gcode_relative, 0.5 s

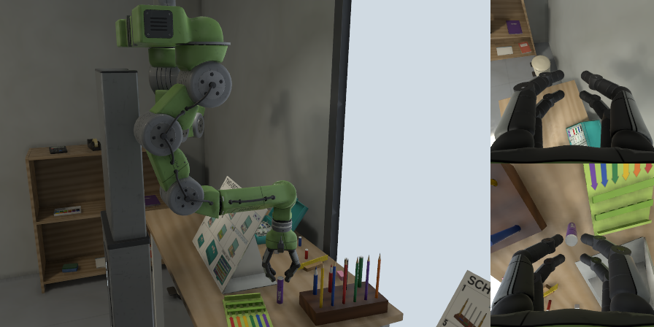R 314 -182 845, -1 0 -100, -90 44 1, 26, tips 18 -21 147, 18 21 147, -18 21 147, -18 -20 147. L 379 621 1322, 42 61 -67, 90 -35 25, 25, tips 18 21 147, 18 -20 147, -18 -20 147, -18 20 147. Base. Camera -227 -1258 1489, 36 90 -24, 93 -37 0

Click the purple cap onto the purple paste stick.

T1 G91 G1 X0.3 Y0.2 Z14.0 A0.0 B0.0 C0.0 S5.2
T1 M100 (thumb) 0.0 6.4 0.0
T1 M100 (index) 0.0 -6.7 0.1
T1 M100 (middle) 0.0 -6.8 0.2
T1 M100 (ring) 0.0 7.1 0.1
T2 G91 G1 X0.0 Y0.0 Z0.0 A0.0 B0.0 C0.0 S25.1
